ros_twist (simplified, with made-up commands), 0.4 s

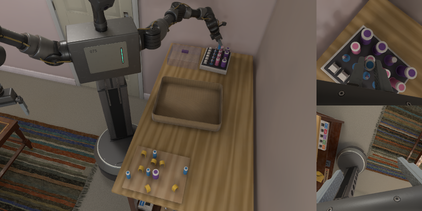R 431 -424 472, 0 0 -100, 0 -100 0, 110. L -187 890 165, 7 49 -87, 99 -13 0, 20. Base. Camera 1154 -27 1194, -63 19 -75, 29 96 1

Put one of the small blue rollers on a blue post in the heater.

right_twist: {linear: {x: 0.000, y: 0.000, z: 0.000}, angular: {x: 0.00, y: 0.00, z: 0.00}}
right_gripper: {position: 0.110}
left_twist: {linear: {x: -0.132, y: 0.028, z: -0.015}, angular: {x: 0.01, y: -0.02, z: 0.18}}
left_gripper: {position: 0.014}
cmd_vel: {linear: {x: 0.000, y: 0.000}, angular: {z: 0.000}}
